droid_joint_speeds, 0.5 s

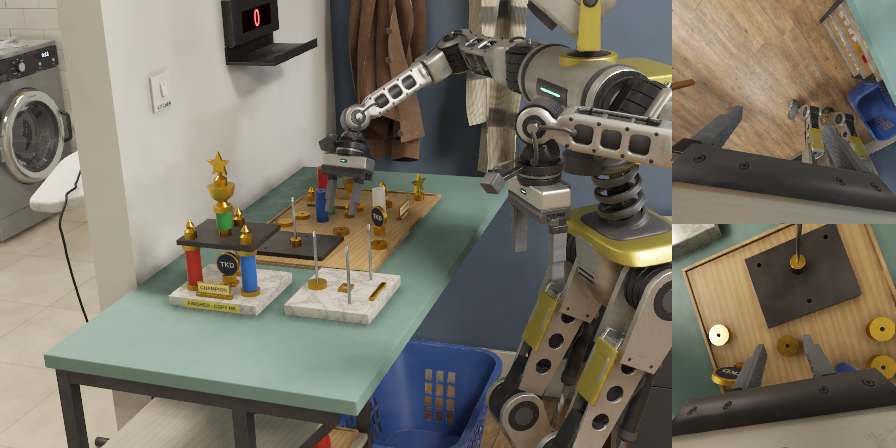R joints 87 88 -114 94 -70 46 -52, 400 -447 66, 30 30 -91, 72 -70 0, 50. L joints 126 88 -117 128 97 -97 40, 308 351 229, 0 0 -100, 0 -100 0, 110. Torso joints 418. Base. Camera 937 1616 793, -23 -91 -34, -96 26 -5

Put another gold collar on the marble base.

[-0.05, -0.03, -0.02, -0.03, 0.03, -0.07, -0.02, 0.54, 0.00, 0.00, 0.00, 0.00, 0.00, 0.00, 0.00, 0.00, 0.000, 0.000, 0.000, 0.000]
